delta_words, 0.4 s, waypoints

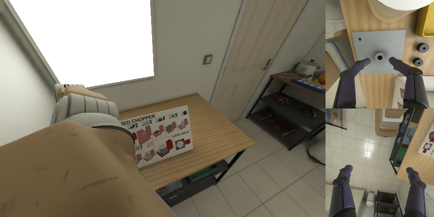R 410 161 11, 0 100 0, -54 0 84, 126, tips 0 -74 146, 0 74 147. L -255 675 200, 0 100 0, -37 -1 93, 44, tips 0 30 146, 0 -30 147. Base. Head 57 40. Camera 721, 0 65 76, 100 0 0

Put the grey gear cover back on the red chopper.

R right 0 tipaway 0 L right 4 down 25 near 2t500501500i500500500 B499500500
